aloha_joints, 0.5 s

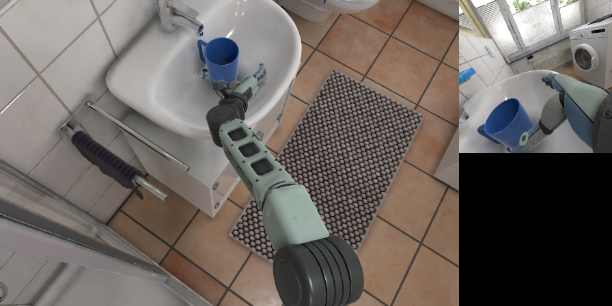R joints 60 44 25 80 69 -39 3, 857 -753 874, 74 -48 -47, -55 -83 -1, 81, tips 13 -31 89, 18 110 90, 3 111 91, -11 111 88, -26 104 71. Camera 561 -256 1746, 19 -31 -93, -83 -56 2
[1.039, 0.771, 0.439, 1.403, 1.209, -0.685, 0.054, 1.00, 0.013, -0.031, 0.089, 0.018, 0.110, 0.090, 0.003, 0.111, 0.091, -0.011, 0.111, 0.088, -0.026, 0.104, 0.071]

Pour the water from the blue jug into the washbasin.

[0.958, 0.981, 0.427, 1.110, 1.264, -0.690, -0.071, 1.00, 0.013, -0.031, 0.089, 0.018, 0.110, 0.089, 0.003, 0.110, 0.091, -0.011, 0.111, 0.087, -0.026, 0.106, 0.069]
